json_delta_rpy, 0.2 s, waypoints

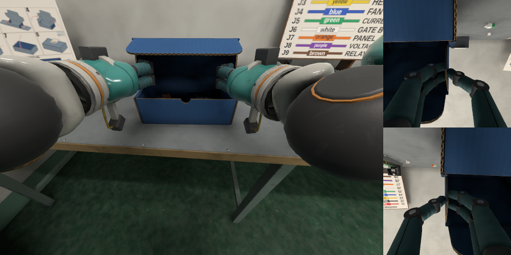R 487 -94 924, 98 6 -18, -7 99 -9, 0, tips 0 -10 145, 12 9 146, -12 7 145. L 488 120 930, 98 -7 -17, 9 99 7, 0, tips 0 7 143, 12 -9 145, -12 -7 145. Base. Head 0 42. Camera 191 0 1024, 74 0 -67, 0 -100 0

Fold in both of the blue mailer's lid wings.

{"right": {"position": {"x": -6.0, "y": -3.0, "z": 0.0}, "rotation": {"roll": -1.0, "pitch": 0.0, "yaw": 0.0}, "grip": 0.02, "thumb": {"thumb_x": 0.0, "thumb_y": -1.0, "thumb_z": -1.0}, "index": {"index_x": 0.0, "index_y": 2.0, "index_z": 0.0}, "middle": {"middle_x": 0.0, "middle_y": 2.0, "middle_z": 0.0}}, "left": {"position": {"x": 0.1, "y": -0.6, "z": 0.2}, "rotation": {"roll": 0.1, "pitch": 0.0, "yaw": 0.0}, "thumb": {"thumb_x": 0.0, "thumb_y": -11.9, "thumb_z": -5.9}, "index": {"index_x": 0.0, "index_y": 7.5, "index_z": -2.9}, "middle": {"middle_x": 0.0, "middle_y": 7.2, "middle_z": -3.3}}, "head": {"pan": 0.1, "tilt": 0.0}}
